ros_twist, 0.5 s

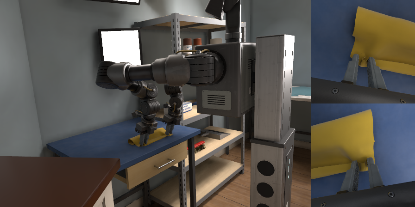R 454 -55 801, 34 -4 -94, -10 -99 0, 18. L 475 141 801, 34 -3 -94, -10 -99 0, 18. Base. Camera -339 987 1234, 63 -75 -19, -77 -63 -6

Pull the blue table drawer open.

right_twist: {linear: {x: 0.020, y: -0.007, z: 0.123}, angular: {x: 0.03, y: 0.01, z: -0.18}}
right_gripper: {position: 0.022}
left_twist: {linear: {x: 0.001, y: -0.023, z: 0.106}, angular: {x: 0.00, y: 0.00, z: -0.05}}
left_gripper: {position: 0.018}
cmd_vel: {linear: {x: 0.000, y: 0.000}, angular: {z: 0.000}}
